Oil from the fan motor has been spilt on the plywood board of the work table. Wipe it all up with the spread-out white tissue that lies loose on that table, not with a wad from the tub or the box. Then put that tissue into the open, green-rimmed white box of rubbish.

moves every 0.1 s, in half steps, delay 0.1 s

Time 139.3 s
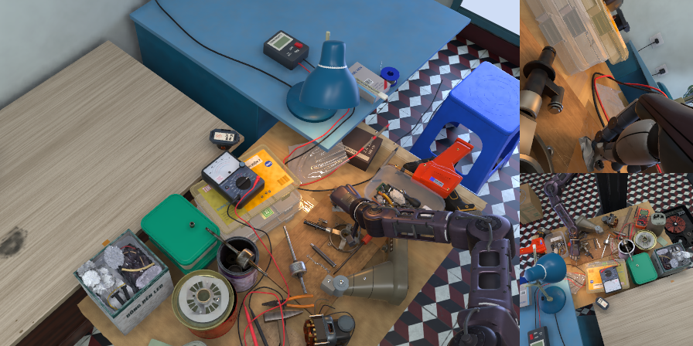C556 R568804428507591541432475569000t510539605i521540605m503544607r490539602l477540592e630733367

R504502499
R504502499
R504502499
R504502499
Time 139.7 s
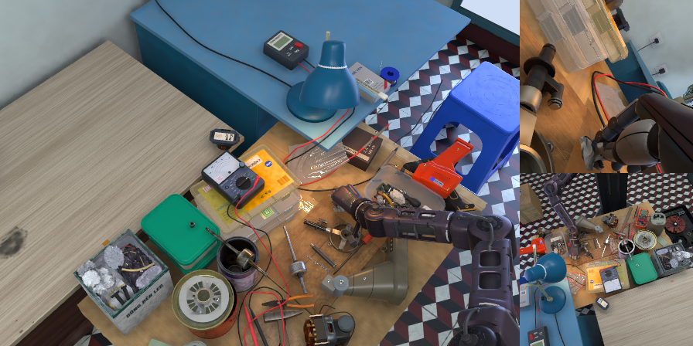C556 R569804428508591541432475569000t510539605i521540605m503544607r490539602l477540592e631733367

R504502499
R504502499
R504502499
R504502499
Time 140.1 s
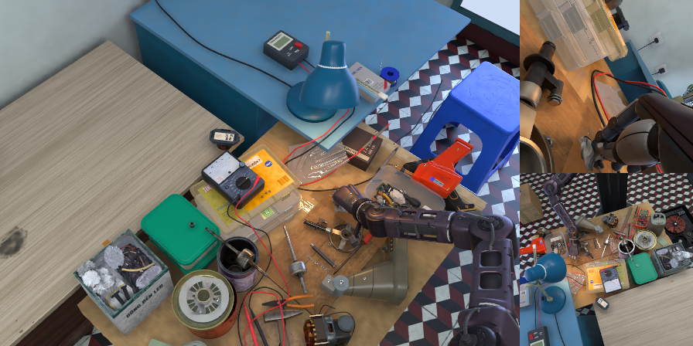C556 R569804428508591541432475569000t510539605i521540605m503544607r490539602l477540592e631733367

R504502499
hold
hold
hold
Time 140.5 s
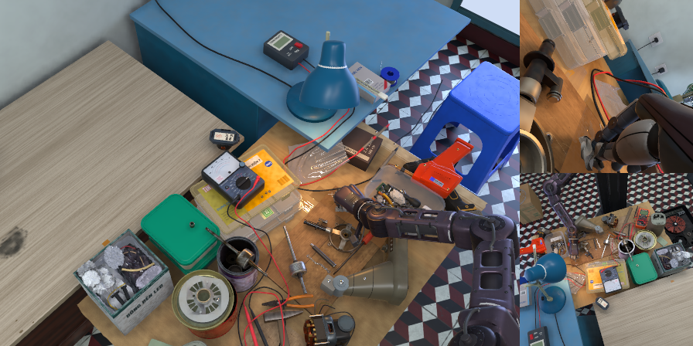C556 R570804428508591541432475569000t510539605i521540605m503544607r490539602l477540592e632733366

hold
hold
hold
hold
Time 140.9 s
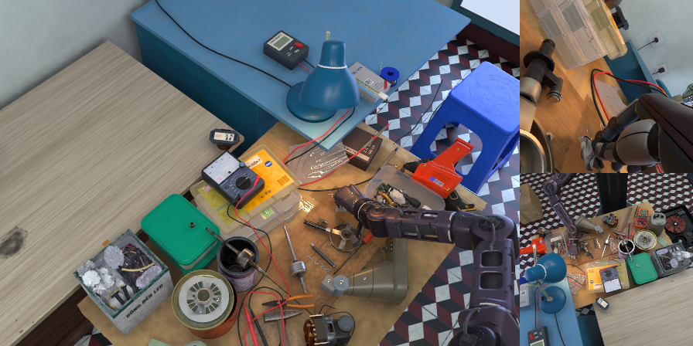C556 R570804428508591541432475569000t510539605i521540605m503544607r490539602l477540592e632733366

hold
hold
hold
R501502501493502499500
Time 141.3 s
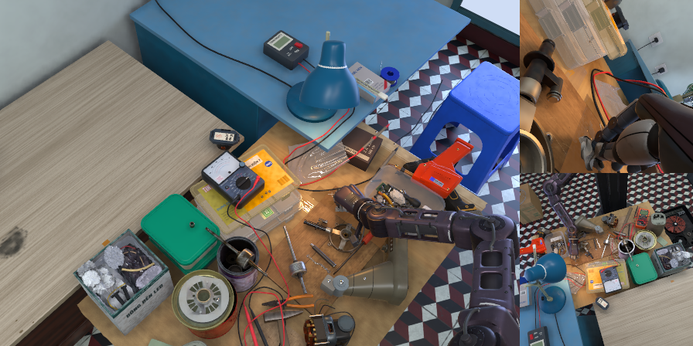C556 R570804428508591541432475569000t510539605i521540605m503544607r490539602l477540592e632733366

R501502504486502500500
R501502507483502500500
R503502508483500500500
R502502510483500500500
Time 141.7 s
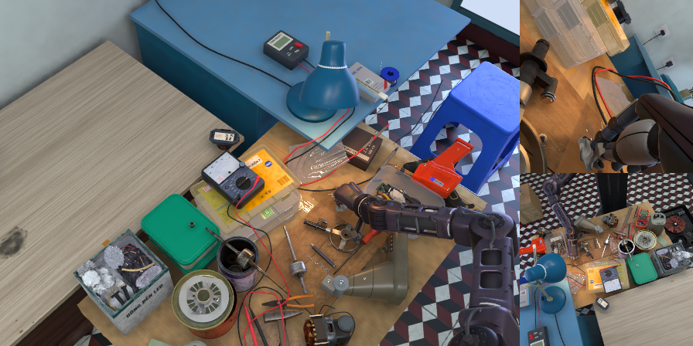C556 R570804429508594532432481571000t510539605i521540605m503544607r490539602l477540592e631731367

R502500510483502500500
R500500508483502500500
R500500508484502502500
R501500507486502500500t504515494
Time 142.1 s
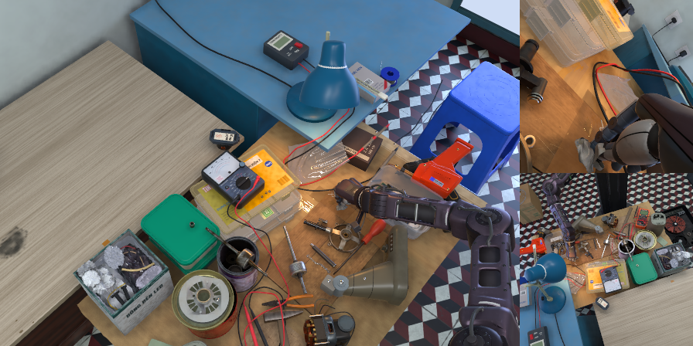C556 R571804431507598521433490574000t510539605i521540605m503544607r490539602l477540592e629729369

R501500507487500502500t503514495i496493497m501492496e485488510
R500498506492500500500t503509497i496495498m500494497
R503498506t503511496i497494497m500493497
R503500503i498492497
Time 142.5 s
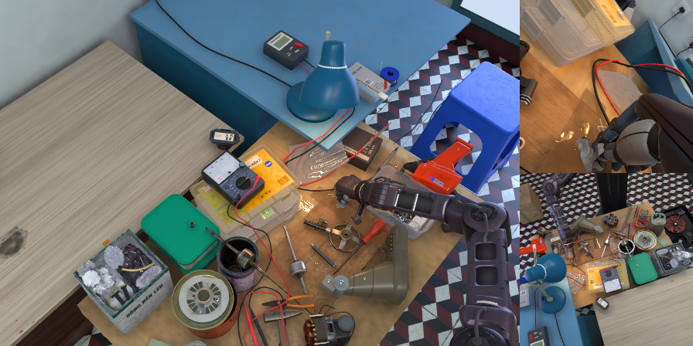C556 R571804432507599513434495575000t510539605i518541605m503544607r490539602l477540592e626727370

Rt504512496
R501500501t504509497i499493497
R501500501m502494497
R503500503
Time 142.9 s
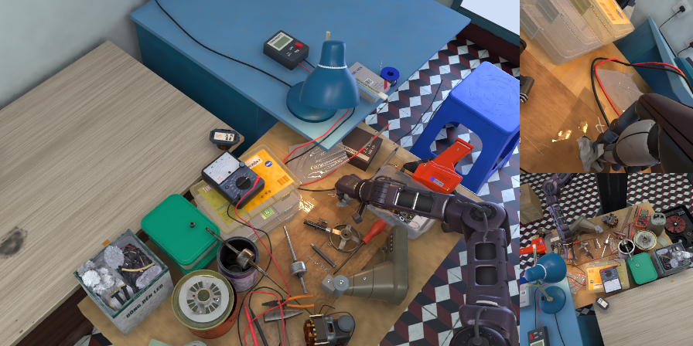C556 R572804433507599513434495575000t509538605i518540605m502543607r490539602l477540592e626727371

R503500503
R503500503t504512496i498493497
R501500501t503510497i498494498
R501500501
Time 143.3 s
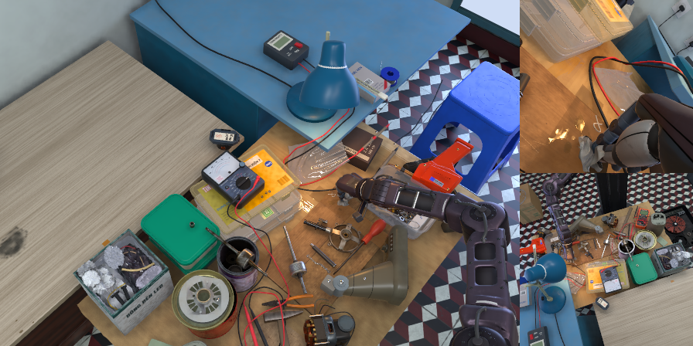C556 R572804433507599513434495575000t510538605i519540605m503543607r490539602l477540592e626727371

R501500501
R503500503
R503500503
R503500503
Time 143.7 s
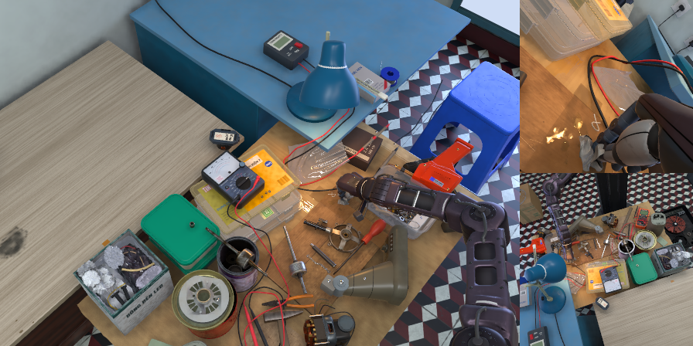C556 R573804434507599513434495575000t510538605i518541605m503544607r490539602l477540592e626727371

R501500501
R501500501
R500500503
hold
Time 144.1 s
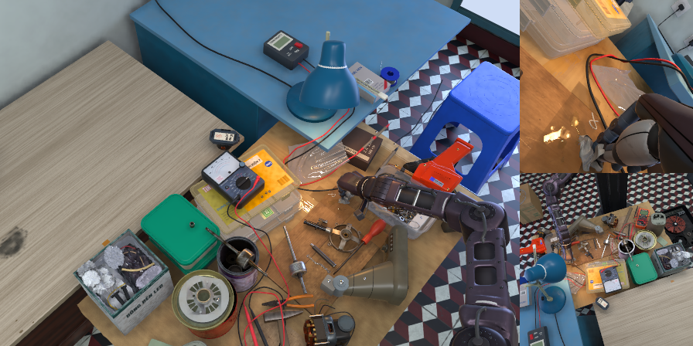C556 R573804435507599513434495575000t510538605i518541605m503544607r490539602l477540592e625727371

R496500501
R496500501
R496500501
R494500500
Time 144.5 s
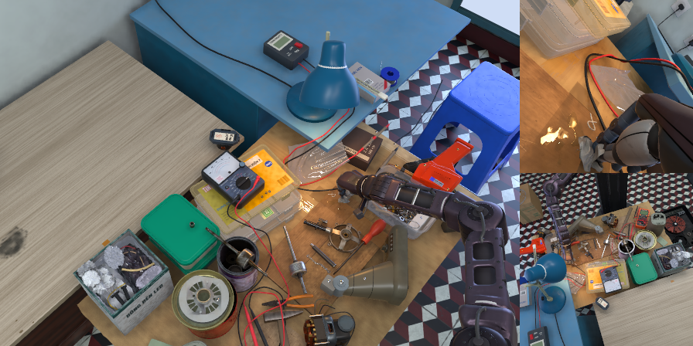C556 R573804436507599513434495575000t510538605i518541605m503544607r490539602l477540592e625727371

R494500500
R494500500
R496500499
R496500499
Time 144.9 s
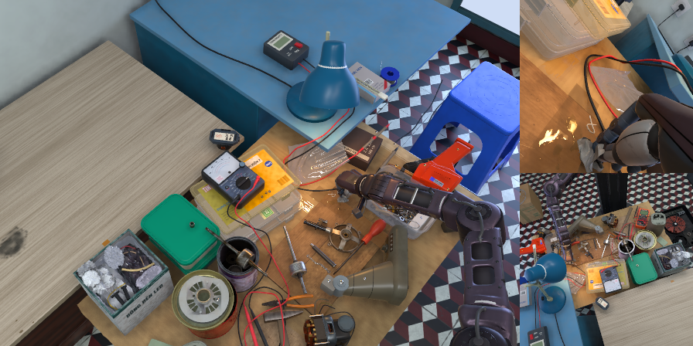C556 R572804436507599513434495575000t510538605i518541605m503544607r490539602l477540592e624728371

R494500497t504511497i499493497
Rt503510497
R496500496t503509497
R497500494i498493497
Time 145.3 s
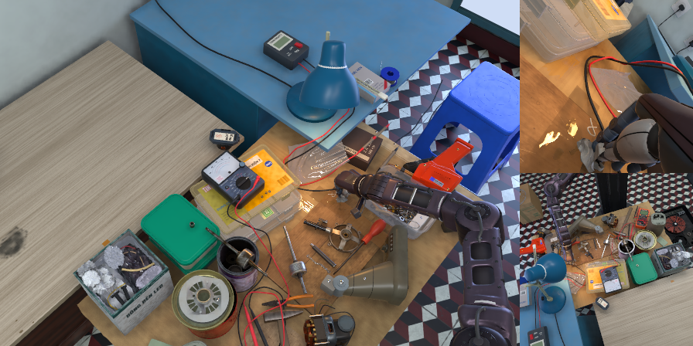C556 R571804436507599513434495575000t510538605i519541605m503544607r490539602l477540592e623728371

R496500493t503510497m500493497
Rt503509497
R497500494
R496500496t504511497
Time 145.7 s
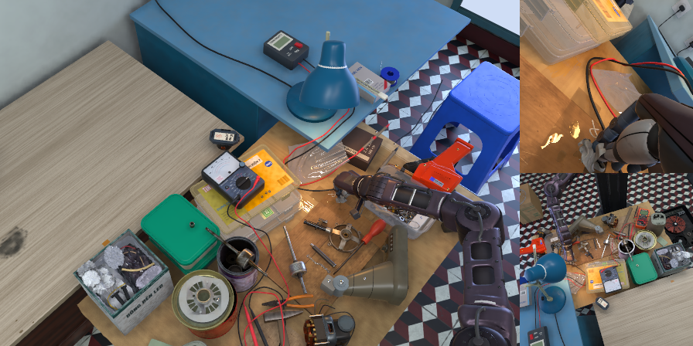C556 R571804435507599513434495575000t509538605i518541605m502544607r490539602l477540592e623728371

R494500494t504509497
R494500494
R497500494t504510497
R499500496t504512496i498492497
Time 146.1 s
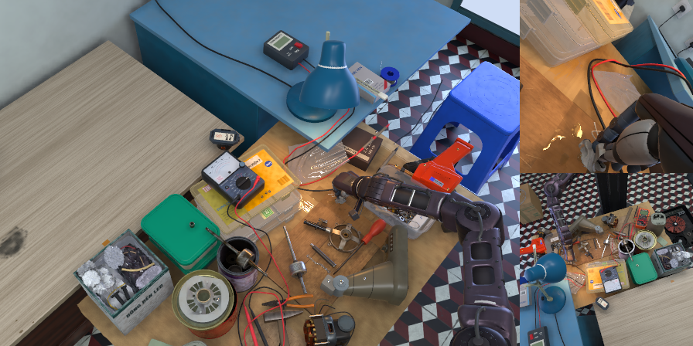C556 R570804435507599513434495575000t509538605i518541605m502544607r490539602l477540592e623728371

Rt504514495i498491496m501492496
Rt505515495i498490496
Rt505517494i499489495
Rt505515495i500489496m502492496
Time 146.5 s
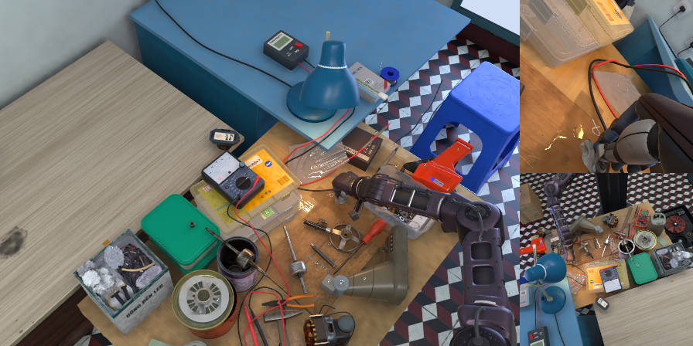C556 R570804434507599513434495575000t508538605i516542605m501544607r490539602l477540592e623728371

Rt506517494i500488495
R499500499
R497500497t504513496i497492497
R496500496t504515495i497491496
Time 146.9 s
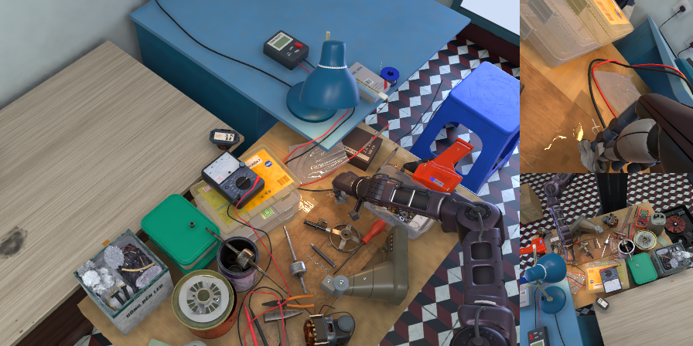C556 R570804434507599513434495575000t510538605i520541605m502543607r490539602l477540592e623728371

R496500493t504516494i497490496
R496498493t504515495i498490496
R497498494t504514495i498491496
R496500496500502500500t504512496i499492497m502493497
